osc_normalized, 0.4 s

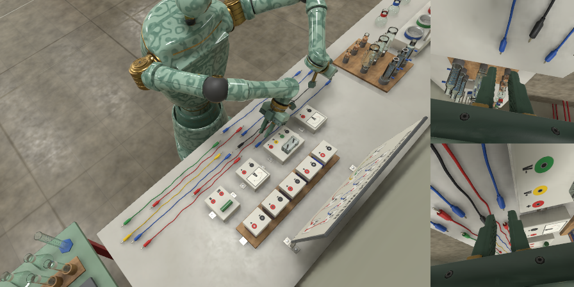R 527 -14 844, 0 -57 -82, 100 -2 1, 18. L 531 392 875, 0 59 -81, -100 3 1, 18. Base. Camera 935 -526 1854, -44 28 -85, 68 73 -11

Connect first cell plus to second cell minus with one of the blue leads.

[0.000, 0.000, 0.000, 0.000, 0.000, 0.000, 0.67, 0.003, 0.021, -0.169, 0.000, 0.000, 0.000, 0.67, 0.000, 0.000, 0.000]
